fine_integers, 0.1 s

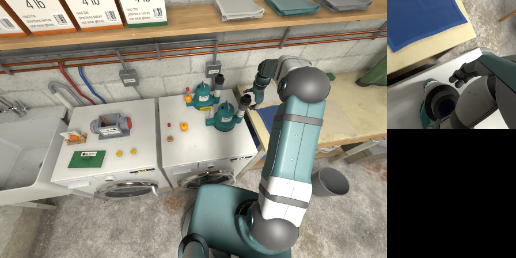R 683 42 223, 40 45 -80, -54 -59 -60, 77, tips 15 0 125, 21 93 125, 4 93 125. Base. Head 15 58. Camera 7 191 879, 51 14 -85, 26 -97 0
68284,4212,22328,-23543,9060,-3021,7749,1509,45,12458,2121,9266,12531,446,9321,12550,0,0,0,2624,10117

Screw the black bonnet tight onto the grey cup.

68553,4092,22317,-24418,5659,-1884,7726,1521,10,12476,2115,9327,12527,450,9314,12555,-3,0,0,2601,10105
